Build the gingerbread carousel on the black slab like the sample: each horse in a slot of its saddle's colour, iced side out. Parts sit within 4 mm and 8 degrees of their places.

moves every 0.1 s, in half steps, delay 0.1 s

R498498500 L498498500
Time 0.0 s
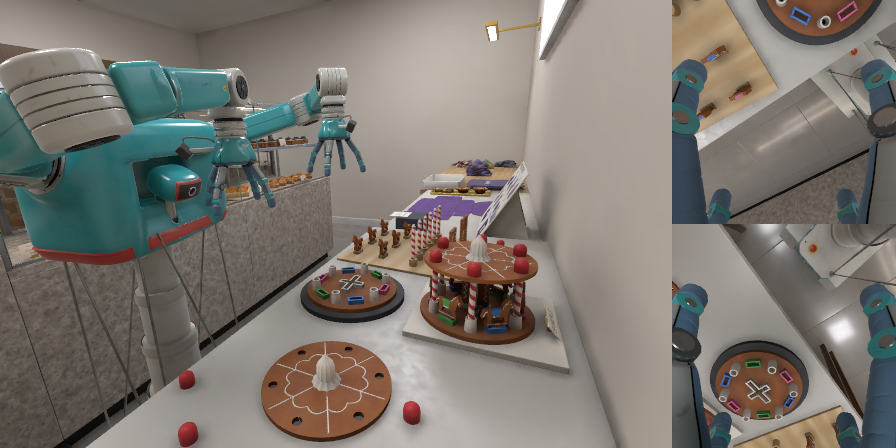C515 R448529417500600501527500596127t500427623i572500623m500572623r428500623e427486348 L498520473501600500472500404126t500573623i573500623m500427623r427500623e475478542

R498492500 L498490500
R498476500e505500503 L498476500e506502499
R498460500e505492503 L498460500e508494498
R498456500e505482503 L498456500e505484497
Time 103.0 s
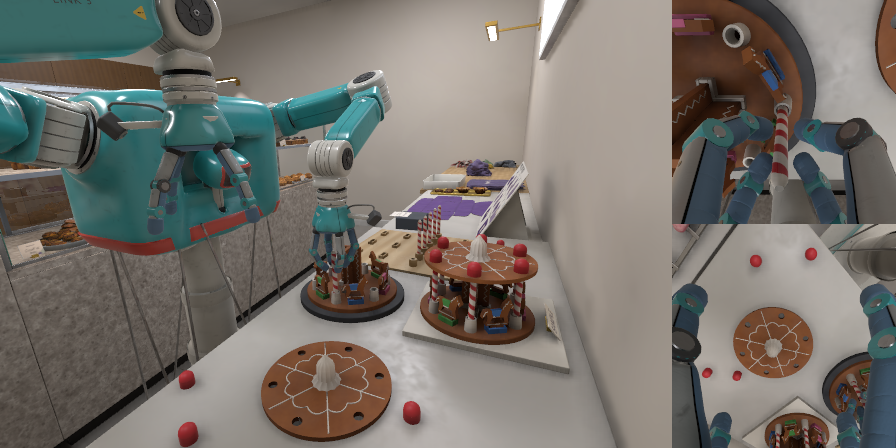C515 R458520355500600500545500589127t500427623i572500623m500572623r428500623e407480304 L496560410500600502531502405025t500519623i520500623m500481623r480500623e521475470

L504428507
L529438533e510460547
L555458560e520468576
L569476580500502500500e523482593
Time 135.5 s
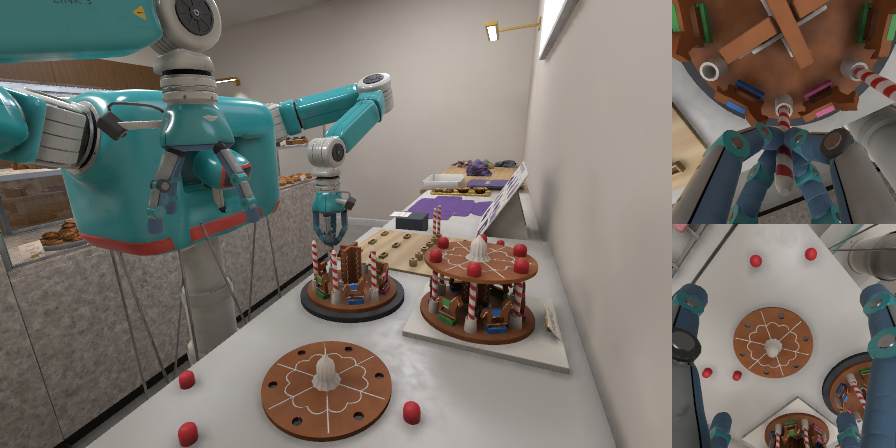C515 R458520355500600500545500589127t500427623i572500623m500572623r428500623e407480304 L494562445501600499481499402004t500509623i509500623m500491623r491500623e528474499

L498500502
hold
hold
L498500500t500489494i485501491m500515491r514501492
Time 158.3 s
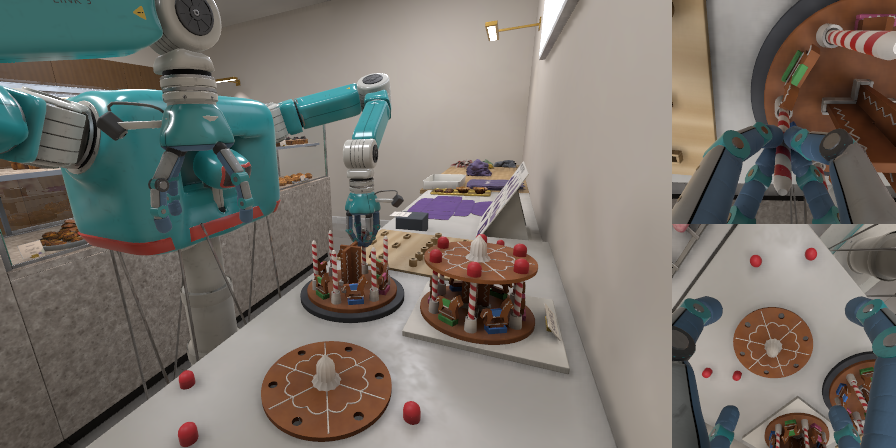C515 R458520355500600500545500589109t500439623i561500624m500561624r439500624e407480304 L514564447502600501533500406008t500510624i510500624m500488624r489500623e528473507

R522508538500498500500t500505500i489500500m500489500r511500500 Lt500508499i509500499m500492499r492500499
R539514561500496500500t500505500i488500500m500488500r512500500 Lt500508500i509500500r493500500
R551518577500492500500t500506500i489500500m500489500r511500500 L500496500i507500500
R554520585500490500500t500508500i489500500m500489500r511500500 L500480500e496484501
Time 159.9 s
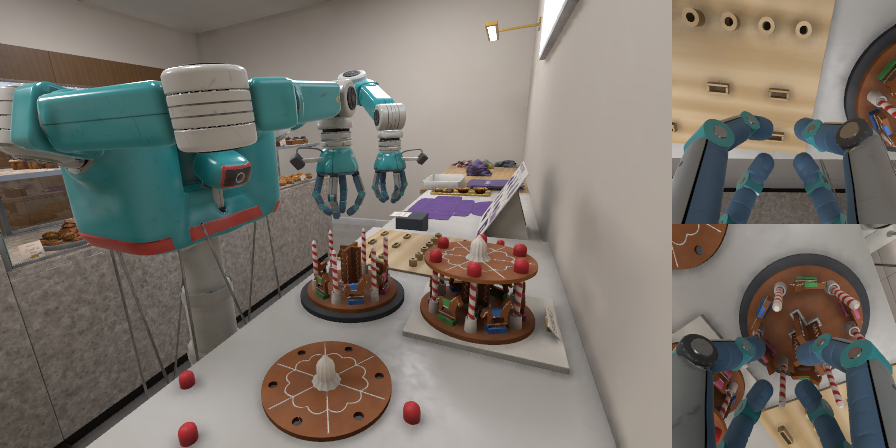C515 R500537420499600499521501598038t500473622i523500621m500523621r477500621e463489354 L537542480501600500533500406025t500519623i520500623m500480623r481500623e514463542

R528510545500498500500 L559484590
R515504523 L557484588
L554486585
R498496500502500498500 L545488568
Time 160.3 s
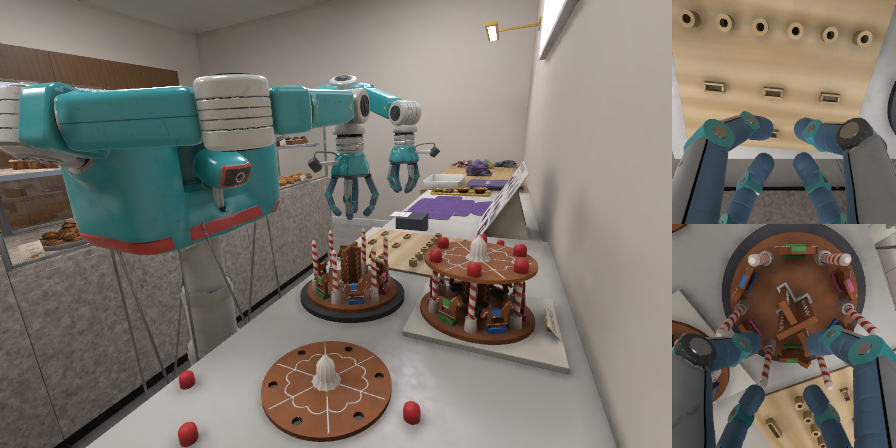C515 R506539428499600499520501598048t500470623i530500623m500530623r470500623e467490367 L550540499500600500533500406025t500519623i520500623m500480623r481500623e507465553

L532490548
L517494525
hold
hold
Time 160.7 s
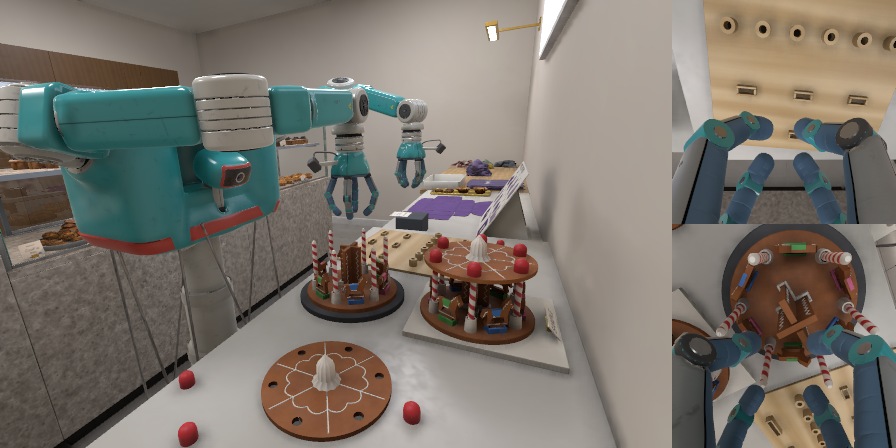C515 R505539428500600500519500598048t500470623i530500623m500530623r470500623e466490367 L556538508500600500533500406025t500519623i520500623m500480623r481500623e504466556

hold
L498496500
R498500498
R494504481
R490510459
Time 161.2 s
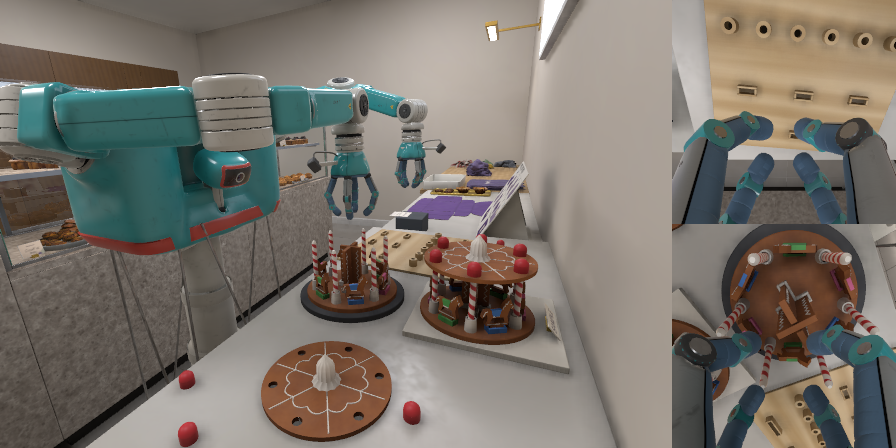C515 R505539428500600500519500598048t500470623i530500623m500530623r470500623e466490366 L556538508500600500533500406025t500519623i520500623m500480623r481500623e504466556

R484516432
R480522414
R479524406e468512415
R478524404 L498498500
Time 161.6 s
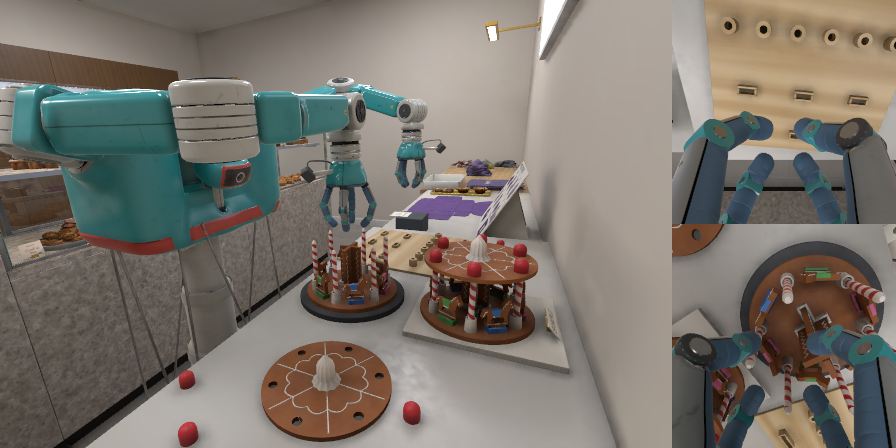C515 R503543415500600500520500598048t500470623i530500623m500530623r470500623e463493353 L556538508500600500533500406025t500519623i520500623m500480623r481500623e504466556

R476524403
R476526403498500502500
R478526402
R478526404
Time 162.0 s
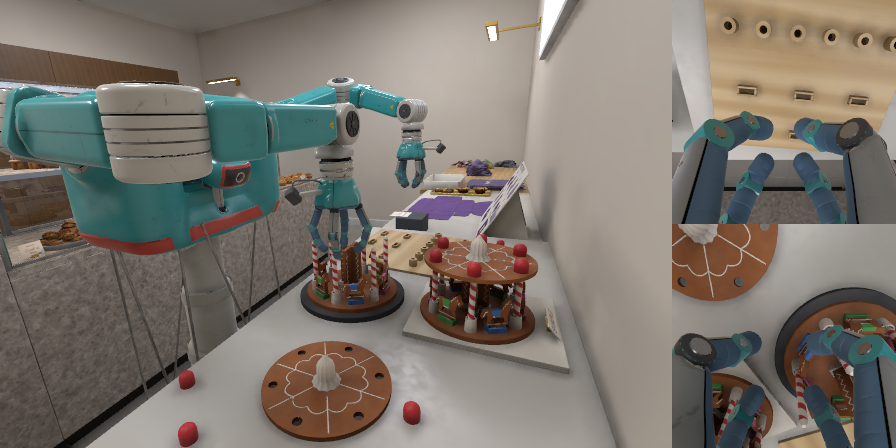C515 R498549394500600500520500598048t500470623i530500623m500530623r470500623e454496336 L556538508500600500533500406025t500519623i520500623m500480623r481500623e504466556

R478524404
R478526404
R479528408
R481532416
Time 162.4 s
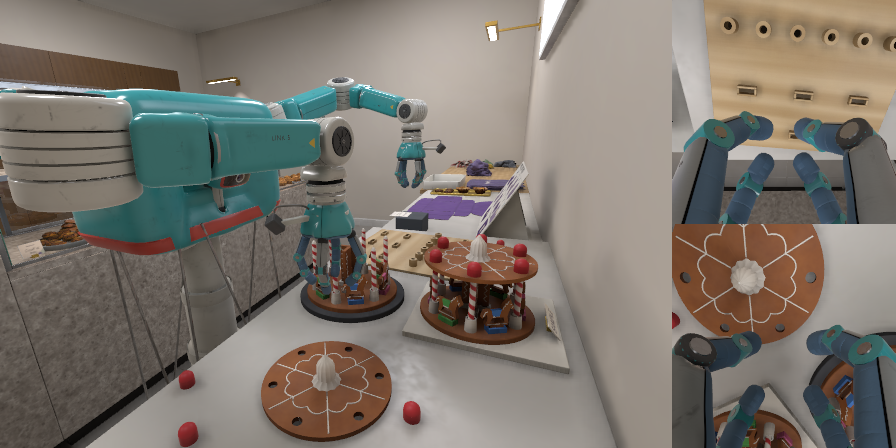C515 R494555373500600500520500598048t500470623i530500623m500530623r470500623e442499322 L556538508500600500533500406025t500519623i520500623m500480623r481500623e504466556

R486534442
R491534467
R496520489
R498506498
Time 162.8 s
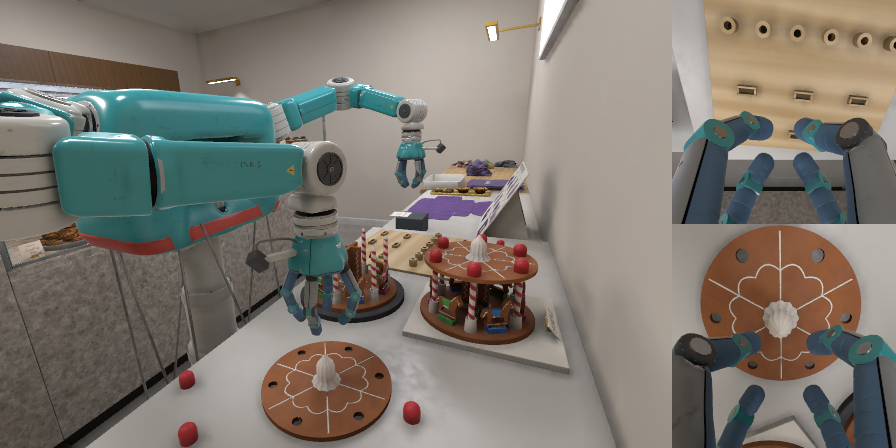C515 R492563360500600500520500598048t500470623i530500623m500530623r470500623e434502316 L556538508500600500533500406025t500519623i520500623m500480623r481500623e504466556

hold
hold
R500516500
R502538502
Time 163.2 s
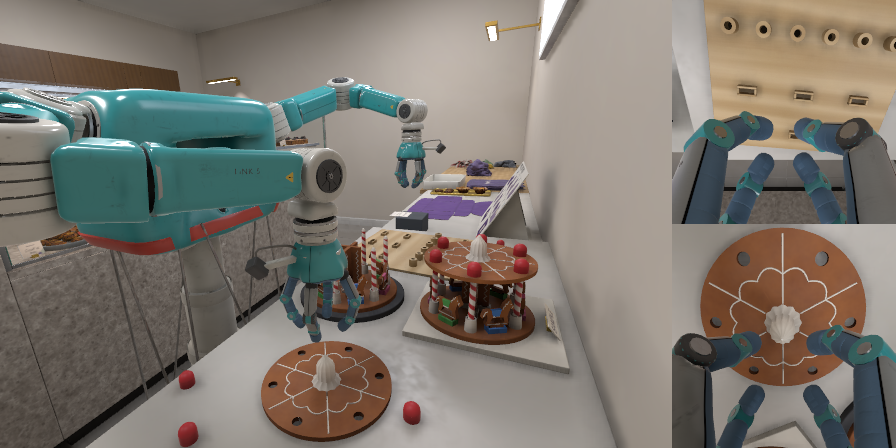C515 R492564360500600500520500598048t500470623i530500623m500530623r470500623e433502316 L556538508500600500533500406025t500519623i520500623m500480623r481500623e504466556

R500556502500502500500e504526507
R500560500
R500554500
R498544500
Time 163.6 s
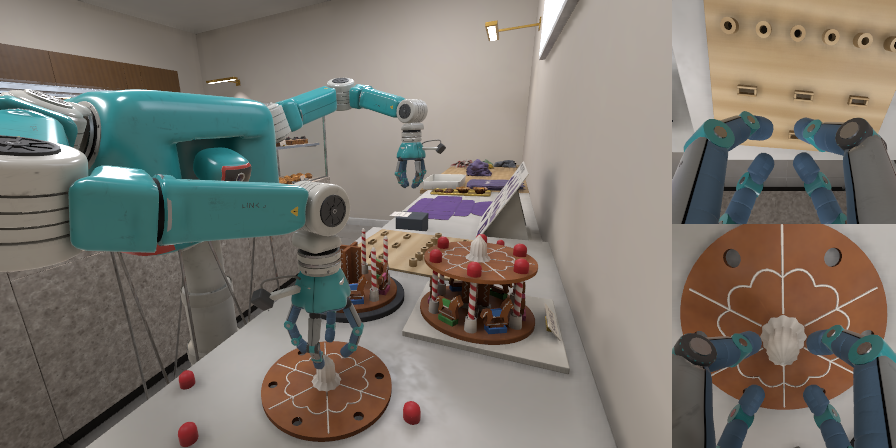C515 R492576360500600500521500598048t500470623i530500623m500530623r470500623e434507318 L556538508500600500533500406025t500519623i520500623m500480623r481500623e504466556

R498532500
R498524500
R498512500
hold
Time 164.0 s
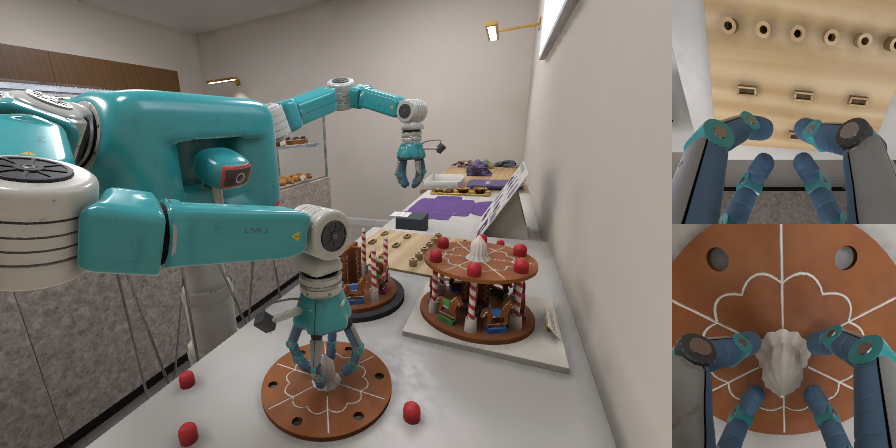C515 R492584360500600500521500598048t500470623i530500623m500530623r470500623e434512319 L556538508500600500533500406025t500519623i520500623m500480623r481500623e504466556

R500498500
hold
Rt500504500i497500500m500497500r503500500
Rt500505500i496500500m500496500r504500500
Rt500505500i496500500m500496500r504500500
Rt500505500i496500500m500496500r504500500
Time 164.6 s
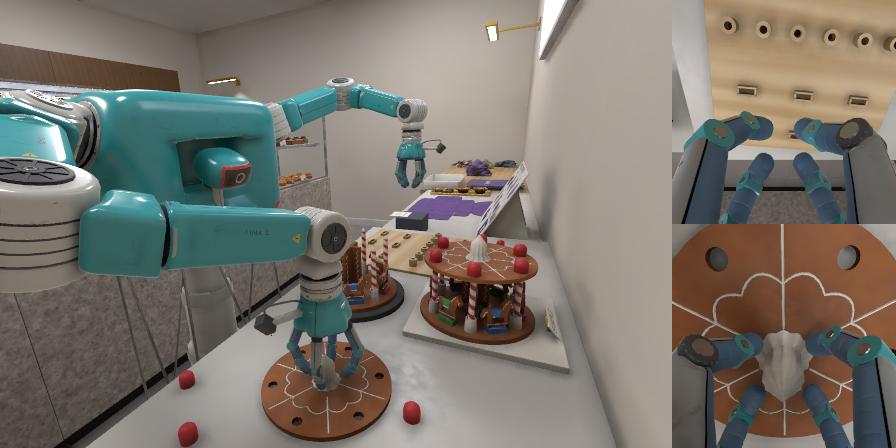C515 R492584360500600500521500598043t500472623i529500623m500529623r471500623e434512319 L556538508500600500533500406025t500519623i520500623m500480623r481500623e504466556

Rt500505500i496500500m500496500r504500500
Rt500505500i496500500m500496500r504500500
Rt500505500i496500500m500496500r504500500
Rt500505500i496500500m500496500r504500500
